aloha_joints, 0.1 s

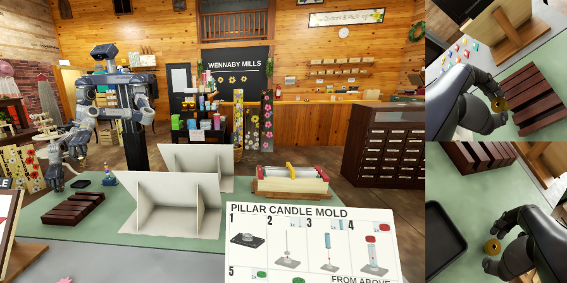R joints 15 27 -36 61 21 -47 -10, 581 -101 874, 0 0 -100, 91 41 0, 39, tips 15 20 124, 23 74 126, 7 74 125, -10 41 66, -21 39 60. L joints 27 66 -69 70 38 -69 39, 660 144 1095, 1 -2 -100, -100 -1 -1, 21, tips 15 -28 124, 24 -63 125, 7 -64 125, -10 -42 56, -22 -42 51. Torso joints 750. Base. Camera 1479 907 1446, -95 -12 -30, -11 99 -3
[0.472, 1.154, -1.212, 1.229, 0.657, -1.200, 0.689, 0.21, 0.015, -0.028, 0.124, 0.024, -0.063, 0.125, 0.007, -0.064, 0.125, -0.010, -0.042, 0.056, -0.022, -0.042, 0.051, 0.255, 0.470, -0.629, 1.073, 0.374, -0.828, -0.177, 0.41, 0.015, 0.020, 0.124, 0.023, 0.074, 0.126, 0.007, 0.074, 0.125, -0.010, 0.041, 0.066, -0.021, 0.039, 0.060, 0.750, 0.000, 0.000, 0.000]

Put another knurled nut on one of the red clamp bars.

[0.472, 1.154, -1.212, 1.229, 0.657, -1.200, 0.689, 0.06, 0.016, -0.036, 0.123, 0.023, -0.059, 0.124, 0.006, -0.060, 0.123, -0.010, -0.042, 0.056, -0.021, -0.041, 0.052, 0.256, 0.470, -0.629, 1.074, 0.374, -0.829, -0.176, 0.32, 0.015, 0.024, 0.125, 0.023, 0.068, 0.126, 0.007, 0.069, 0.125, -0.010, 0.041, 0.066, -0.021, 0.039, 0.060, 0.750, 0.000, 0.000, 0.000]
